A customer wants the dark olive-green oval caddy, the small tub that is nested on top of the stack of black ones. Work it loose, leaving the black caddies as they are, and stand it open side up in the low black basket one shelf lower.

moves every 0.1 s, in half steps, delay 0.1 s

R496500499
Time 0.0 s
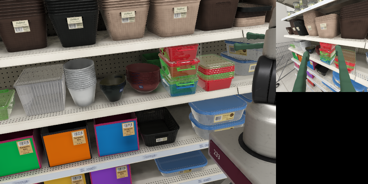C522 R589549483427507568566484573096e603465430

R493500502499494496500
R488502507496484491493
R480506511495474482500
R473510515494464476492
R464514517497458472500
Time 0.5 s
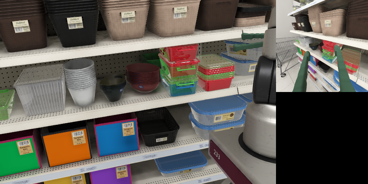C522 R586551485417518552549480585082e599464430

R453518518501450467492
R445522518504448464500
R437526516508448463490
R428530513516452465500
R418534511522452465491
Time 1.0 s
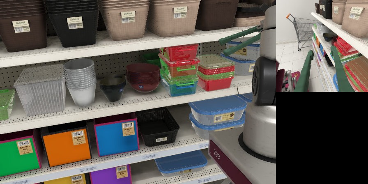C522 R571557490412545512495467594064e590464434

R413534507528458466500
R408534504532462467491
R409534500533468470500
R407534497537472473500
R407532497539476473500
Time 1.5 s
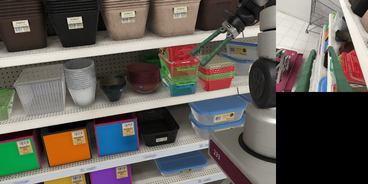C522 R545568490429570501450448569046e578461430

R410530496539482473500
R410528496540484474500
R412526494540486476500
R416526495538490475500
R421524495536492475500
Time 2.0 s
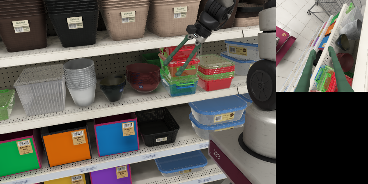C522 R523575490444581517430443542046e570458420

R424520496534494476500
R430516497533496478500
R440514498528498481500
R457508498521498485500e502500501
R469504500514500487500e513500504
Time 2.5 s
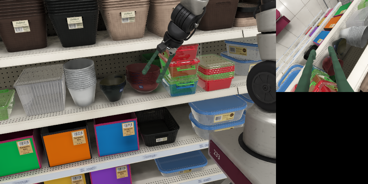C522 R505580489460583538417449523046e564459419

R475502499511500489500e515500506
R466496501513498489500e509500507
R451498503521498485500e487504509
R439506502529500479500e458512511
R432508500532502476500e438518514
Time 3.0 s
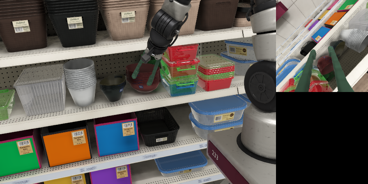C522 R493583489473580554409460514046e557462425

R427506501534502474500
R425504502535502472500
R426502504535504470500
R428500507538508469500
R431494508539508471500
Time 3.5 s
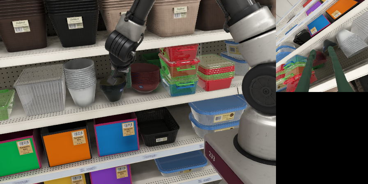C522 R470585489497562578402484508046e532473430

R441488511539508473500
R462480518537510477500
R472480517530508481500e404582494
R464492509523504486500
R478496504512502493500
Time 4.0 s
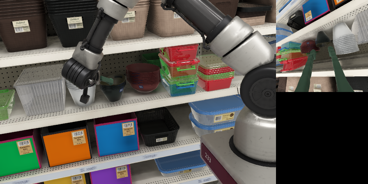C522 R458582492512540591401500513046e510489429

hold
hold
R504500501
hold
R502500501502500501500
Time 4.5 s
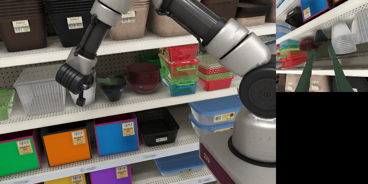C522 R457582492512538592401500513046e509490428

R504500509
R504502522498500499500
R507504541496502501500
R511506559496504501500
R513512574496504501500
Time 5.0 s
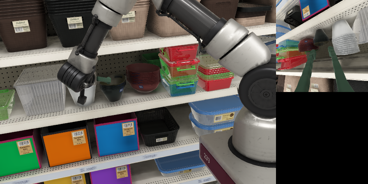C522 R459583503515540591401501516046e510491432

R513514582495504503500
R515514579495504503500
R515516573496504501500
R513518564e484546537
R513522558498502501500
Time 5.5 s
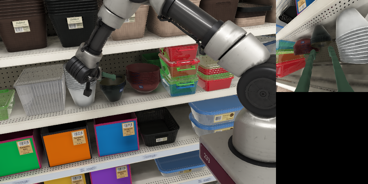C522 R462588522518543588402501520046e511497442

R513524558499504502500
R512528553
R512532547502502501500
R514534541504502499500
R512530532
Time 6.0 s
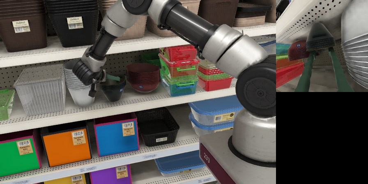C522 R464597535521542588403501523046e509506450

R510522524502500501500
R508514515502500501500
R506506508
hold
hold
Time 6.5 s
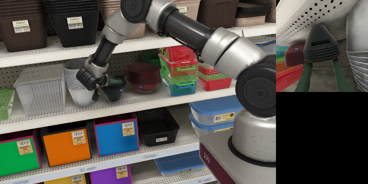C522 R465600538521541589403501523046e508509452

hold
hold
hold
hold
R504498501
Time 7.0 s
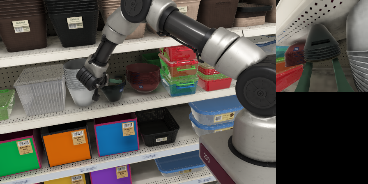C522 R465600538521541589403500523046e508509452

hold
hold
R504498501500500500519
hold
hold
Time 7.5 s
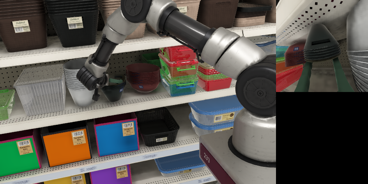C522 R466599538521541589403501523063e509509452

hold
hold
R502496499
hold
R502494501
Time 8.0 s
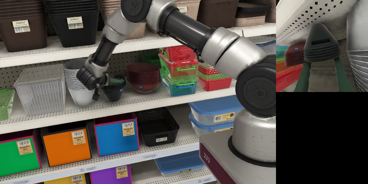C522 R465599538521541589403501523063e509509452

R504492501
R504488501
R502486501
R502484501
R504486501
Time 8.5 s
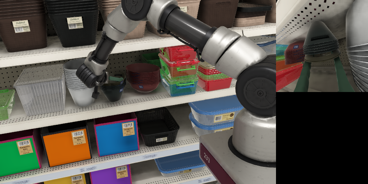C522 R465596538521541589403501523063e509507451

hold
hold
R502498501
hold
hold
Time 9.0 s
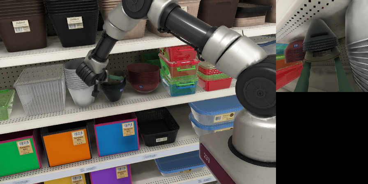C522 R465595538521541589403501523063e510507451

hold
R502490501504498499500
R502480501509498498500
R502474499513496499500
R502470499513496497500
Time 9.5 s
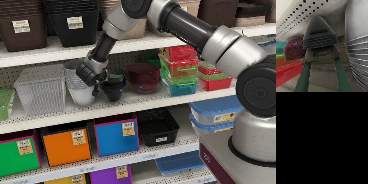C522 R465592538520536591402500521063e509506450

R503464497516496496500
R505460495518494497500
R505454489519494497500
R508448479517494498500e486500477
R513452466513496499500e492490477
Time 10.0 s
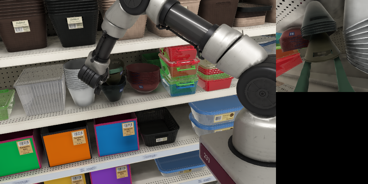C522 R466580534515519597401500516063e509501444

R520458458507498498500
R522472452502498499500
R525488449
R529498448
R531506446500500500500
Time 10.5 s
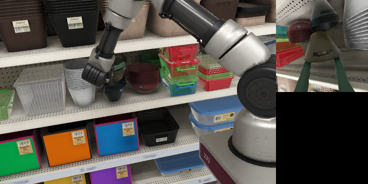C522 R472575522514518597401500514063e512492437

R533514449
R534522451
R533532455500500500500
R533540455e470530496
R540554453498500499500
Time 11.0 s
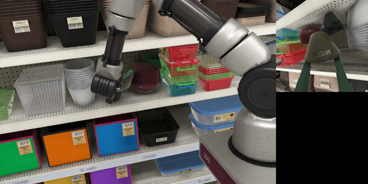C522 R480582508512518598401500513063e510492434

R546568455
R547578457498498499500
R547586463498498501500
R549586472e447582510
R546586475500498500500e451588513
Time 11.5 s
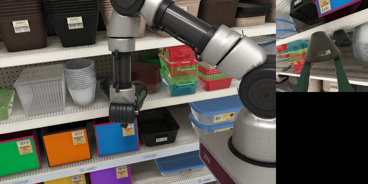C522 R492604497511519598401500511063e500505436

R549590480e451596511
R548588484e455600506
R543578487500498500500e463592506
R538568492
R530550496
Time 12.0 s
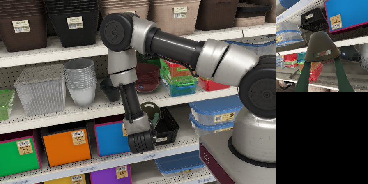C522 R504626492509519598400500509063e491529440

R519532497
R511516497
R506506500
hold
hold
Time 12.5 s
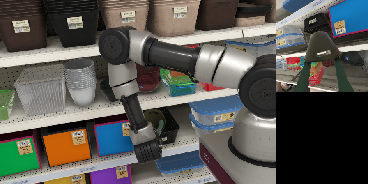C522 R506631492509519598400500509063e490534440

R506508508498500501500
R510522515494500500500
R513536527492498500500
R517542538489496501500
R518542547491496502500e514526533
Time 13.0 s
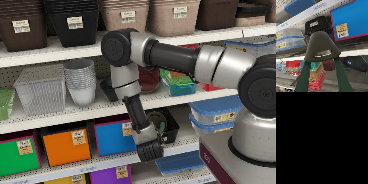C522 R509639498508525596400500508063e492538445

R516534554493496502500
R515524560496494501500
R512510561498492499500
R512502561500492500500
R510498567504492501500
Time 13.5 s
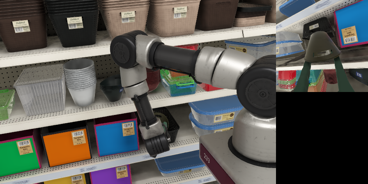C522 R512644513503527596400500503063e498541455

R509496573506490502500e514514523
R508496575506490500500e518516526
R508496575506490500500
R507500572506490500500
R507504566506490502500
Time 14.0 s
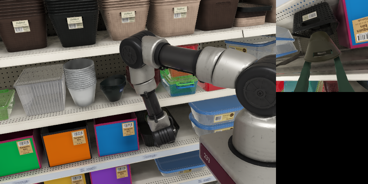C522 R513644535494521598400501493063e504545463

R506512562506490502500
R504520561504492501500
R503528557500492500500
R504540553494492500500
R503550549488492499500
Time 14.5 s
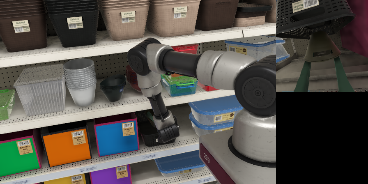C522 R514651550487520597401500486063e510554470

R503558540482494497500
R505564528478494498500
R506564510478494498500e511518513
R505560497480496497500e509520507
R504546495486496498500
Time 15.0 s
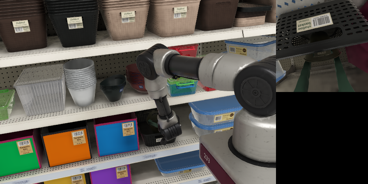C522 R515668556483537592402500482063e516560475

R504528495490498497500
R505516495
hold
hold
R502498501499500502490
